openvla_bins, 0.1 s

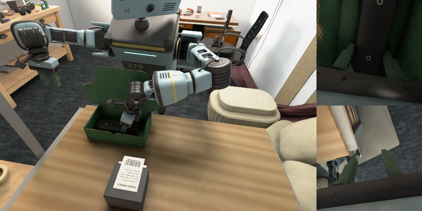R -496 -105 767, -6 74 66, -98 -16 9, 50. L -148 96 750, -32 67 67, 17 -65 74, 60. Base. Camera 627, 3 -75 -66

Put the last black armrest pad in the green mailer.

128 128 128 128 128 128 117 128 128 128 128 128 128 173 128 128 128
